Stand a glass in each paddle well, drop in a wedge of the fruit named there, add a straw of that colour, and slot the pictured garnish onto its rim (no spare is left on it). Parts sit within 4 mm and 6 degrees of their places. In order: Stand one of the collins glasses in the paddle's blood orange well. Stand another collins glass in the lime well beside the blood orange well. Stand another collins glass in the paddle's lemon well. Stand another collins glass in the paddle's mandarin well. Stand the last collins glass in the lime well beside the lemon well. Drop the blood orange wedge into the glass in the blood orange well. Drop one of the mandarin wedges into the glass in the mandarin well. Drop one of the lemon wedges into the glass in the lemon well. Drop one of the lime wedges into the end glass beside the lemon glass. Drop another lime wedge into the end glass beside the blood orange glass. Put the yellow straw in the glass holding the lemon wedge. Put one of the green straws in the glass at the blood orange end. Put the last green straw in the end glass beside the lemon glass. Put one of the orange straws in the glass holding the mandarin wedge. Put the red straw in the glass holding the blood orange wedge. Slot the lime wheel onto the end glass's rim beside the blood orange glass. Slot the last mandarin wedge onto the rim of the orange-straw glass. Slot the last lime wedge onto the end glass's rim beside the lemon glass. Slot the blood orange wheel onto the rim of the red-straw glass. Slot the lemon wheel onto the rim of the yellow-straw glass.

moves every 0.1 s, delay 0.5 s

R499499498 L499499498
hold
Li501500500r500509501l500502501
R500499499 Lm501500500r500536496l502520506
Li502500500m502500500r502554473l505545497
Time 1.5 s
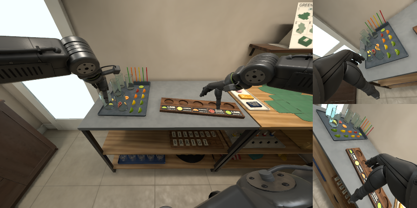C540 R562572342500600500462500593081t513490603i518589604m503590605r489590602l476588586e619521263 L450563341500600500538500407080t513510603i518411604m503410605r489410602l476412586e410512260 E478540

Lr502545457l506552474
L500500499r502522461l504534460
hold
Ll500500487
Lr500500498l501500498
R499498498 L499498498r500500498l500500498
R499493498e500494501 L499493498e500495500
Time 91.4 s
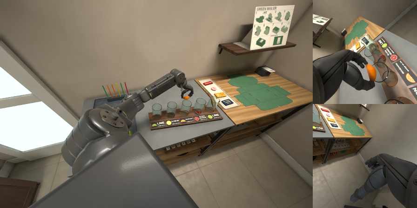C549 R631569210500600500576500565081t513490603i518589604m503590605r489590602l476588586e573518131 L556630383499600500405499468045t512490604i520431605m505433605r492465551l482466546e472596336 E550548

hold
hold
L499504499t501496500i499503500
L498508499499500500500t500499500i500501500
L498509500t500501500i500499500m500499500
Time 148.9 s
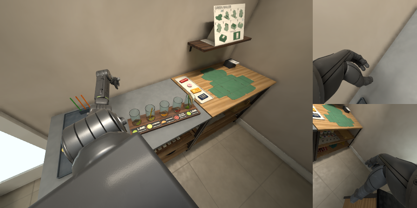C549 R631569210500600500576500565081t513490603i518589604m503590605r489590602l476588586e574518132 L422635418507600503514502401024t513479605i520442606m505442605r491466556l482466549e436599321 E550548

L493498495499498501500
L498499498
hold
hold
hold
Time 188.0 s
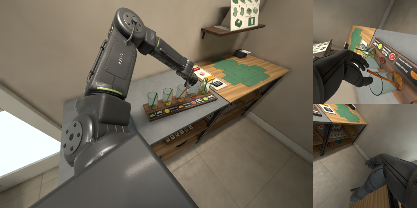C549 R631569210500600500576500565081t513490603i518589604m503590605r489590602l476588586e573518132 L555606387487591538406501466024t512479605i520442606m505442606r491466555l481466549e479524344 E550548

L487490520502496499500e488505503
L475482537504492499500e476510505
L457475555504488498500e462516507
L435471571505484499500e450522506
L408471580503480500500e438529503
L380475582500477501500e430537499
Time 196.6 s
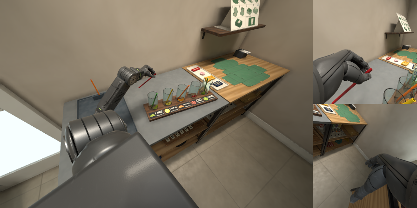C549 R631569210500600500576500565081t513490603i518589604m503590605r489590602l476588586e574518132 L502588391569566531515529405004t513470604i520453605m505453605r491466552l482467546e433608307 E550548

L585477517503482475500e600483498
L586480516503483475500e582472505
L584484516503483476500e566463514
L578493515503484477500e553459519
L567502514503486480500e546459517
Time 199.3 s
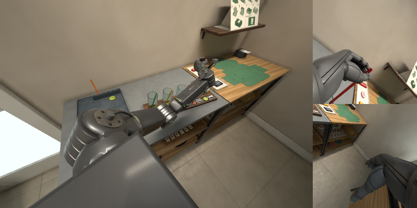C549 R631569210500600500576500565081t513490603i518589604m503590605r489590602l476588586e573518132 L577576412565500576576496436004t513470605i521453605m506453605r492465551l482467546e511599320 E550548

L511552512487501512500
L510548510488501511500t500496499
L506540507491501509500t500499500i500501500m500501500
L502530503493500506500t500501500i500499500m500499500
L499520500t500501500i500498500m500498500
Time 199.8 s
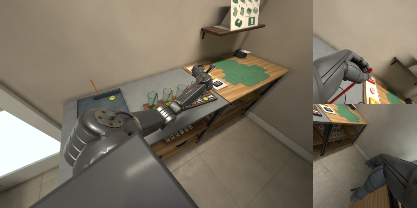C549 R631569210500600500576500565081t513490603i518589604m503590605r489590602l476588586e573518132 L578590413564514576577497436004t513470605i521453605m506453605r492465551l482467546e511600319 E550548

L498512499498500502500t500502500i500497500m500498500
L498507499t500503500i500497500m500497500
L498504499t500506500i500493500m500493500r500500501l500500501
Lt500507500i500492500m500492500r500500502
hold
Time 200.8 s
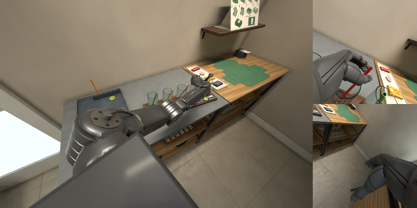C549 R631569210500600500576500565081t513490603i518589604m503590605r489590602l476588586e573518132 L581612416561535571577498436018t512476605i521446605m506445606r492465552l482467547e517593320 E550548

L495465503499501501500t500502500i500498500m500498500r500501501l500500501
L475464501498503504500t500507500i500493500m500493500l500500501e478517504
L453468498497507508500t500513500i500487500m500487500e458531506
L432481495496510512500t500517500i500484500m500484500e439541506
L420493493495513515500t500518500i500482500m499482500e428540506
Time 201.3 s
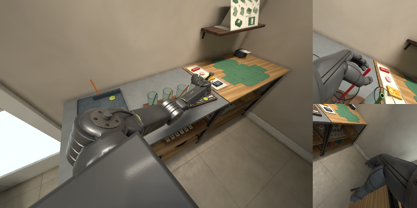C549 R631569210500600500576500565081t513490603i518589604m503590605r489590602l476588586e573518132 L582610417561535571577499436024t512479605i520442605m506442606r492465554l482467548e517592321 E550548

L415504491495514517500t500518499i500482499m499482499e421535504
L414511491495514518500t501514498m500486499e417527503
L414516490495514518500i500493499e414519501
L414519491494514518500e412510499
L414521491494514517500e411502497
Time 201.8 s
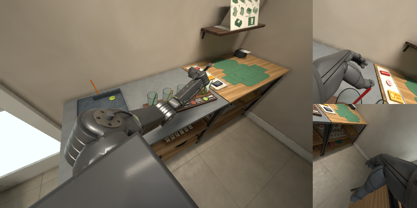C549 R630569210500600500576500565081t513490603i518589604m503590605r489590602l476588586e572518132 L571598417561542567573501432047t512490605i520430606m506431606r492466555l482467550e507600323 E550548

L414522492494514517500t500501500e411494494
L414522492494514517500e413487491
L414521492494513517500e417480487
L415520491494513518500
L416520491494513518500
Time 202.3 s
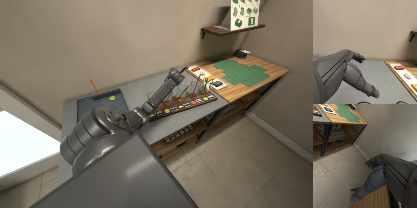C549 R631569210500600500576500565081t513490603i518589604m503590605r489590602l476588586e573518132 L539603413561560552559511420080t513509603i520411605m506411605r492466555l482467550e476610323 E550548

L416520492494513518500
L416521492494513517500
L416521492494513517500
L416521492494513517500
L416521492495513517500
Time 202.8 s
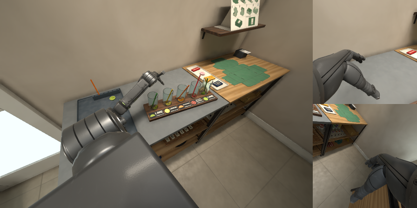C549 R631569210500600500576500565081t513490603i518589604m503590605r489590602l476588586e574518132 L506612410553576536540515410080t513511603i520412605m506411605r492466555l482467550e443606319 E550548

L416522492495513517500
L416522492495513517500e472472484
L416522492494513518500
L417523491494513518500
L418523492495513518500
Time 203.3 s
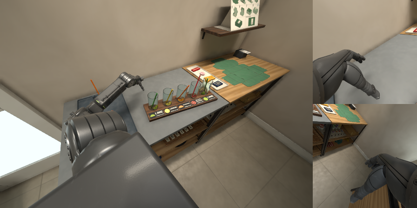C549 R631569210500600500576500565081t513490603i518589604m503590605r489590602l476588586e574518132 L473622406539590521520514403080t513510603i520412605m506411605r492466555l482467550e421595310 E550548

L422524492495512516500e496494497
L429523492496511515500e499497501
L443523493496509512500
L457520494497507510500
L473514496
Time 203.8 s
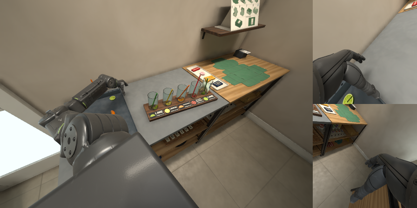C549 R631569210500600500576500565081t513490603i518589604m503590605r489590602l476588586e574518132 L440631402520598508499509400080t513510603i520412605m506411605r492466555l482467550e411585304 E550548

hold
hold
hold
hold
hold
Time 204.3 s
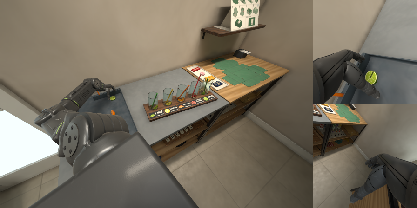C549 R631569210500600500576500565081t513490603i518589604m503590605r489590602l476588586e574518132 L414640399503600501484501401080t513510603i520412605m506411605r492466555l482467550e410584304 E550548

hold
hold
L502499499
hold
L502499499
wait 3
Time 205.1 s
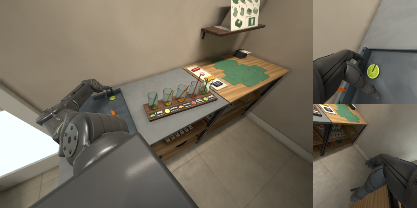C549 R631569210500600500576500565081t513490603i518589604m503590605r489590602l476588586e574518132 L410642399500600500483500402080t513510603i520412605m506411605r492466555l482467550e411584304 E550548

L500508500
L500516499500501500500
L500522499
L500523499
L500521500
L500518499t500498501i500503501m500504501
L500513499t500492501i500508501m500509500
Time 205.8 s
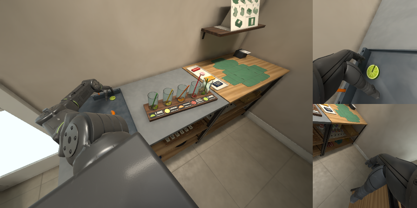C549 R631569210500600500576500565081t513490603i518589604m503590605r489590602l476588586e574518132 L410643399500600500483500402080t513510603i520412605m506411605r492466555l482467550e411584304 E550548

L500508499t500489501i500512501m500512500
Lt500488501i500511500m500511500
Lt499488500i500509499m500513500
Lt499488500i500510500m500513501
Lt500489500i500511500m500512501
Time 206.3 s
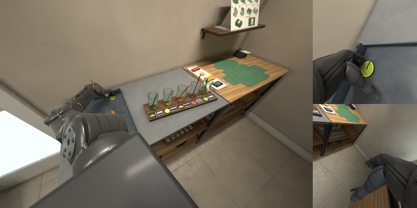C549 R631569210500600500576500565081t513490603i518589604m503590605r489590602l476588586e574518132 L410651399500600500482500402080t513510603i520412605m506412605r492466555l482467550e413588306 E550548

Lt500488500i500512500m500512500
Lt500490500i500507500m500511500
Lt500499500i500500499m500500499
Lt500498500r500500499l500500499
Li500500499r500500498l500500498
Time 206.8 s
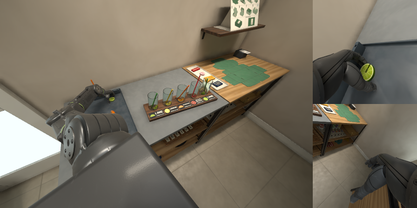C548 R631569211500600500576500565081t513490603i518589604m503590605r489590602l476588586e574518132 L410652399500600500482500402054t512495605i520428605m506427605r492466555l482467550e414589306 E550548

Lt501497499i500502500m500501500
Lm500502500r500500498
hold
Lt500497500m500502500
hold
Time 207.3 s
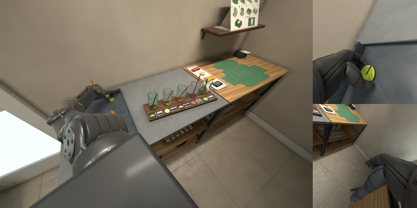C548 R631569211500600500576500565081t513490603i518589604m503590605r489590602l476588586e574518132 L410652399500600500482500402044t512490605i520434605m506432605r492466555l482467549e414588307 E550548

hold
L499501499
L499498499
L500492499
L500483500
L500469500i499502500l501500499
L500457499
L500455499
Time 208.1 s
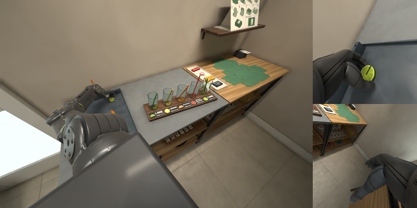C548 R631569211500600500576500565081t513490603i518589604m503590605r489590602l476588586e574518132 L410652399500600500482500402043t513490604i520435605m506433605r492466553l482467548e414589306 E550548

L500460499i500502500e493492494
L500473499
hold
hold
hold
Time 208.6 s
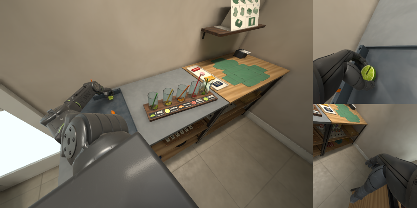C549 R631569210500600500576500565081t513490603i518589604m503590605r489590602l476588586e574518132 L410645399500600500482500402043t512490604i520435605m506433605r492466553l482467547e412585304 E550548

hold
B500500501
B503497507
B510492518
B517485532
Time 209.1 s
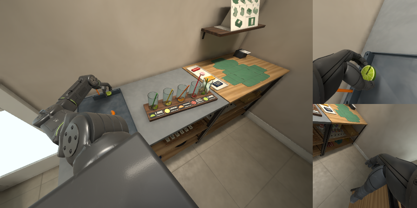C549 R631569210500600500576500565081t513490603i518589604m503590605r489590602l476588586e574518132 L410635399500600500482500402043t512490604i520435605m506433605r492466553l482467547e410583303 E550548

B524480545
L505498500 B530476556
B535473564
B538470570
B540468575
B541468577
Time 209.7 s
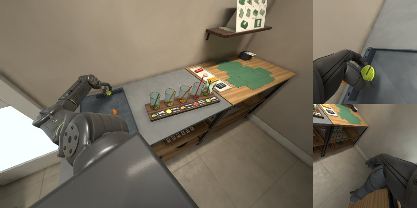C549 R631568210500600500576500565081t513490603i518589604m503590605r489590602l476588586e576518132 L411635399501600500482500402043t512490604i520435605m506433605r492466553l482467547e412583303 E550548

B541469575
B539470571
B536472566
B531475558
B525480548
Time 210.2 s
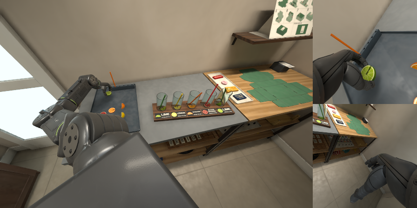C549 R631569211500600500576500565081t513490603i518589604m503590605r489590602l476588586e574518132 L410635399500600500482500402043t512490604i520435605m506433605r492466553l482467547e410583303 E550548

B518485536
B512490523
hold
hold
hold
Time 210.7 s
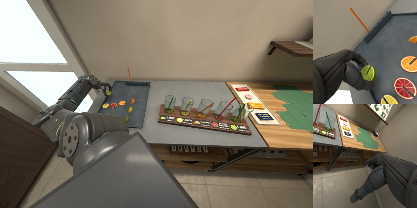C549 R631569211499600500576501565081t513490603i518589604m503590605r489590602l476588586e573518132 L410634399500600500482500402043t512490604i520435605m506433605r492466553l482467547e409583303 E550548

hold
hold
hold
hold
hold
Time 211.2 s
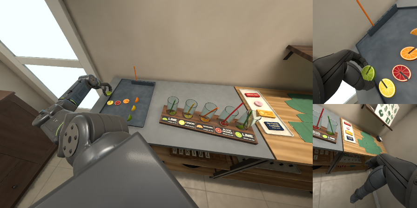C549 R631569210500600500576500565081t513490603i518589604m503590605r489590602l476588586e573518132 L410634399500600500482500402043t512490604i520435605m506433605r492466553l482467547e409583303 E550548

hold
L509490496502502501500
L521481493504505502500e498509486
L540474487508509505500e497513477
L557471481512513507500e498517472
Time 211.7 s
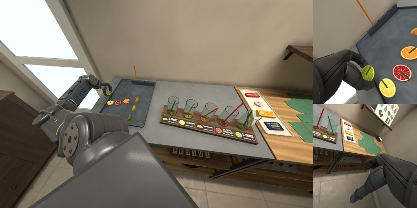C549 R631569210500600500576500565081t513490603i518589604m503590605r489590602l476588586e574518132 L410635399500600500482500402043t512490604i520435605m506433605r492466553l482467547e409583303 E550548

L570472476515517508500e503524470
L578474473517519509500e505525473
L582476473517520509500
L584478473517520509500
L584479472517520509500
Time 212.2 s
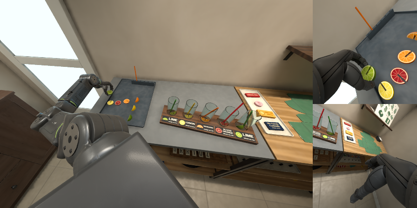C549 R631569210500600500576500565081t513490603i518589604m503590605r489590602l476588586e574518132 L416631397498600503477503403043t512490604i520435605m506433605r492466553l482467547e409585300 E550548

L584480472518520509500
L584481472518521509500
L584481472518521509500
L584481472517521509500
L584481472517521509500
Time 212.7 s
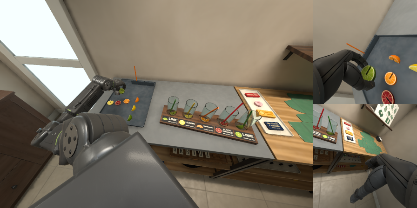C549 R631569211500600500576500565081t513490603i518589604m503590605r489590602l476588586e574518132 L444621389488596526454518413043t512490604i520435605m506433605r492466553l482467547e410593290 E550548

L584482472517521509500
L583482472517521509500
L583482473518521509500
L582482473518521509500
L582482473518521509500
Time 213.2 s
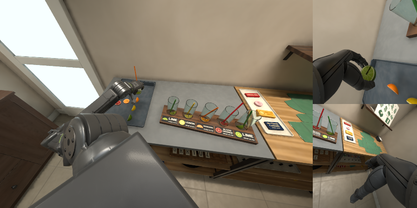C549 R631569211500600500576500565081t513490603i518589604m503590605r489590602l476588586e574518132 L476613380486585551430528434043t512490604i520435605m506433605r492466553l482467547e414598291 E550548

L581482473518521509500
L581482474518521510500
L581482474518521510500
L581482474518521510500
L581482474518521510500
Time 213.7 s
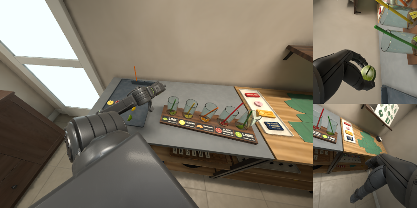C549 R631569211500600500576500565081t513490603i518589604m503590605r489590602l476588586e574518132 L509605370493569572412530462043t512490604i520435605m506433605r492466553l482467547e424602305 E550548

L581482474518521510500
L581482474518521510500
L581482474518521510500
L581482474518522510500
L581482474518522510500
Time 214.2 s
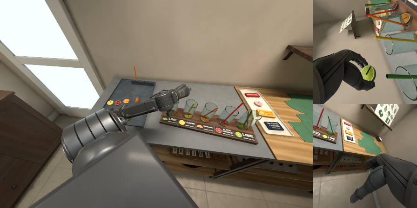C549 R631569210500600500576500565081t513490603i518589604m503590605r489590602l476588586e574518132 L541598361506550586403523494043t512490604i520435605m506433605r492466553l482467547e445606321 E550548

L581481475518522510500
L581481475518521510500
L581482475518521511500
L581484476518521511500
L580488476518521510500
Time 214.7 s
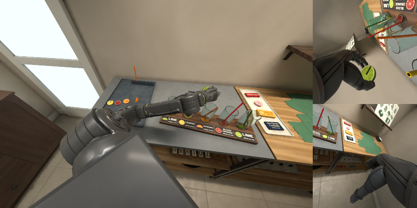C549 R631569210500600500576500565081t513490603i518589604m503590605r489590602l476588586e573518132 L572591352524531592403507523043t512490604i520435605m506433605r492466553l482467547e472606328 E550548

L580496477518521510500
L577506478517521510500
L569518480516519509500
L558529484513516507500
L545540488511512506500
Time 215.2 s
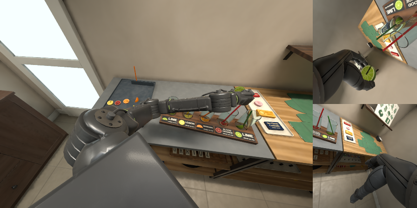C549 R631569210500600500576500565081t513490603i518589604m503590605r489590602l476588586e573518132 L605583342546515588413486548043t512490604i520435605m506433605r492466553l482467547e498597330 E550548

L533548492508509505500
L523555495506507503500
L515558497504505502500
L508555498
L502546499
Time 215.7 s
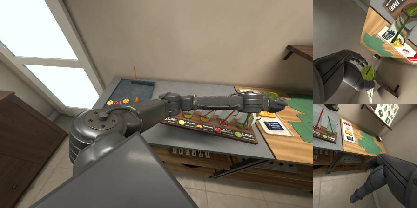C549 R631569210500600500576500565081t513490603i518589604m503590605r489590602l476588586e572518132 L635586334566504575431464562043t512490604i520435605m506433605r492466553l482467547e518585326 E550548

L499531499
hold
L498506500500500501500
hold
hold
